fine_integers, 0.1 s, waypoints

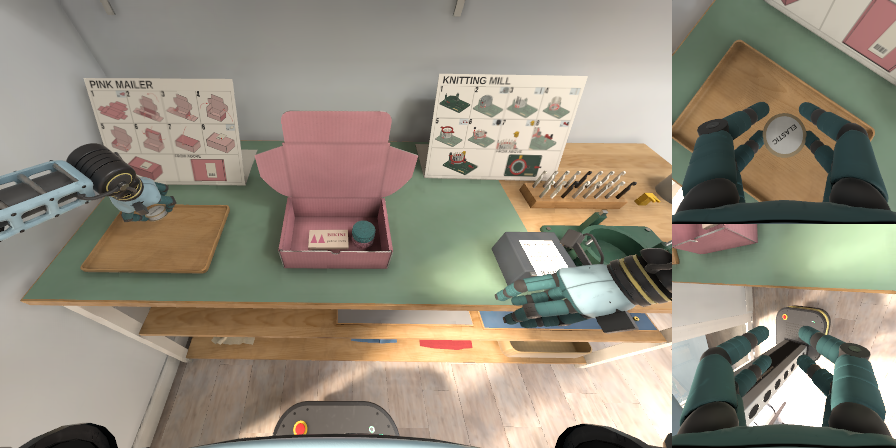R 288 -300 951, 7 53 -85, 5 -85 -53, 30, tips 19 -23 131, 19 23 131, -19 23 131, -19 -23 131. L 568 460 897, 42 28 -86, 55 -84 -1, 30, tips 19 23 131, 19 -23 131, -19 -27 132, -19 28 132. Base. Head 0 51. Camera 128 0 1372, 63 0 -78, 0 -100 0
28835,-29956,95052,-25826,-365,-1122,2994,1898,-2302,13113,1857,2312,13116,-1857,2309,13108,-1857,-2287,13109,56778,46019,89692,-27686,-8269,-7465,3000,1854,2317,13118,1857,-2303,13098,-1857,-2675,13203,-1857,2821,13197,0,0,0,14,8890

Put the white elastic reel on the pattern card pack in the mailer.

28844,-30023,95026,-25947,-398,-1250,2992,1896,-2304,13112,1857,2387,13114,-1857,2330,13142,-1857,-2227,13108,56222,40740,90286,-28972,-5410,-7700,2953,1854,2310,13142,1857,-2334,13105,-1857,-652,12564,-1857,948,12636,-15,-11,0,18,8890
